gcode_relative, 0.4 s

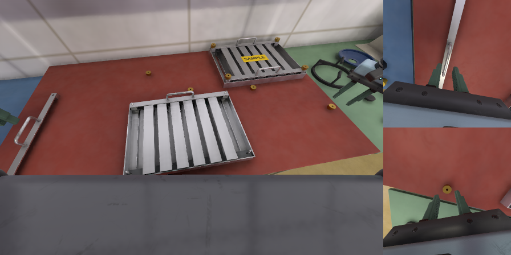R 523 -573 60, 1 0 -100, 77 63 0, 37. L 401 563 94, 0 0 -100, 13 -99 0, 26. Base. Head 0 60. Camera 189 0 420, 50 0 -87, 0 -100 0

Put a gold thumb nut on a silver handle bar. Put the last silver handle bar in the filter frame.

T1 G91 G1 X-0.8 Y1.0 Z-17.6 A0.0 B0.0 C0.5 S36.7
T2 G91 G1 X-2.2 Y1.2 Z-18.6 A0.5 B0.0 C0.1 S26.4
